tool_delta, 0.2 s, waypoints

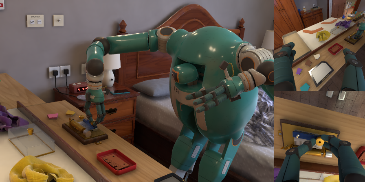R -145 565 1295, 0 100 -1, 80 -1 -60, 15, tips 0 -17 145, 12 13 146, -12 16 147. L 195 323 932, -91 41 -8, -1 17 99, 126, tips 0 75 145, 12 -74 147, -12 -74 147. Base. Camera 630, 2 31 95, 100 -7 0

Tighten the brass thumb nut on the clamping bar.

R499501500500500556487t500499500i500501500m500501500 L500500500 B500500500
